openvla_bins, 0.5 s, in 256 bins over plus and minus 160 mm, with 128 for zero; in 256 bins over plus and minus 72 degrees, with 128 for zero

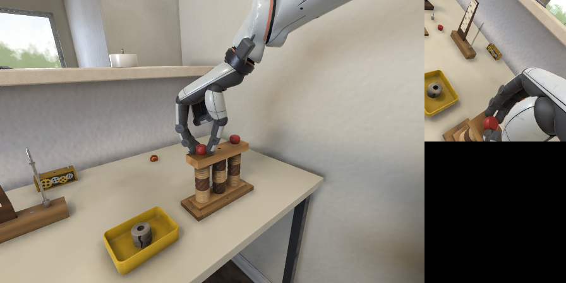R -26 9 487, 1 94 35, -93 -12 36, 20, tips 20 45 176, 34 86 178, 9 86 178, -14 58 82, -31 58 74. Base. Camera 360, -1 -93 -36

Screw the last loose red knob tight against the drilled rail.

128 129 128 128 173 145 9 128 129 128 128 128 128 128 128 128 128 129 127 128 129 127 128 128 128
